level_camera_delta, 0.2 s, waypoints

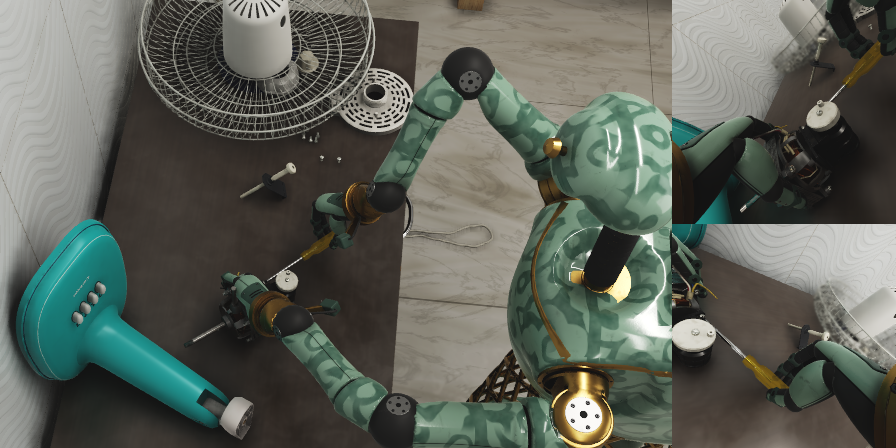R 33 1563 884, -4 98 -20, -66 13 74, 10, tips 13 26 105, 19 49 106, 3 49 105. L -88 1567 762, -12 99 12, 61 17 -78, 71, tips 4 1 103, 19 -84 106, 4 -81 105. Camera 1615, 3 86 50, 100 -3 0

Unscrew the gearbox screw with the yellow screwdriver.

R499500501475499482490t502517494i498487495m500497498 L501504501501501500485t511452490i498531502m500517499
